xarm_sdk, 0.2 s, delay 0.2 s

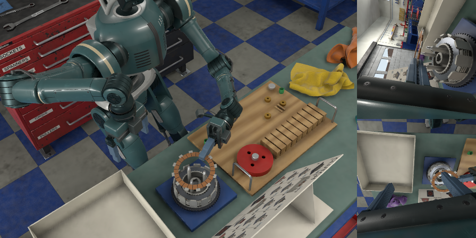R 360 -389 1187, 0 0 -100, 0 100 0, 110. L 482 -213 1018, 9 -99 -14, -1 14 -99, 2. Base. Camera 902 -828 2032, -43 51 -74, 81 59 -6
right.set_servo_cartesian([360.3, -389.1, 1186.9, 180.0, 0.0, 180.0])
right.set_gripper_position(850)
left.set_servo_cartesian([482.2, -212.7, 1017.9, -98.2, 0.2, -174.8])
left.set_gripper_position(18)
base.move(0.0, 0.0, 0.0)

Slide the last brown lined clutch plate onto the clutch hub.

left.set_servo_cartesian([481.7, -211.8, 972.6, -98.2, 0.2, -174.3])
left.set_gripper_position(0)
